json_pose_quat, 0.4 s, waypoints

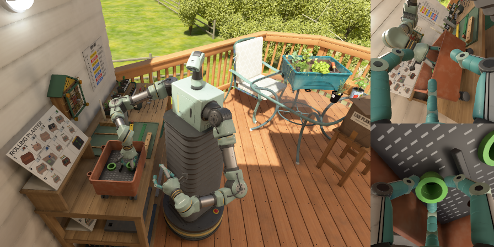R 465 -84 969, 3 -3 -100, -21 -98 2, 46, tips 0 -31 147, 26 15 146, -28 16 146. L 391 156 1076, -11 -99 0, -86 10 -50, 67, tips 0 42 146, 36 -21 147, -36 -21 146. Base. Camera 779 832 1999, -50 -61 -61, -78 62 1
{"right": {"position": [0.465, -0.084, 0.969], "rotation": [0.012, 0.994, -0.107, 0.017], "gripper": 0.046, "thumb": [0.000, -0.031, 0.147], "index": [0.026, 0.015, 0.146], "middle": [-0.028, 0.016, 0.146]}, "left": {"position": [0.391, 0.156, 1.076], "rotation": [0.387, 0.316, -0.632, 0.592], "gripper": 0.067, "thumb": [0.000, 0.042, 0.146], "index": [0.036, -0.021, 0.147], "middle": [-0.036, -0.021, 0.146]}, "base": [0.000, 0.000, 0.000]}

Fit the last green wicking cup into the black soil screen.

{"right": {"position": [0.465, -0.085, 0.951], "rotation": [0.016, 0.994, -0.107, 0.018], "gripper": 0.031, "thumb": [0.000, -0.022, 0.144], "index": [0.016, 0.007, 0.142], "middle": [-0.018, 0.009, 0.143]}, "left": {"position": [0.390, 0.156, 1.076], "rotation": [0.386, 0.316, -0.633, 0.592]}}
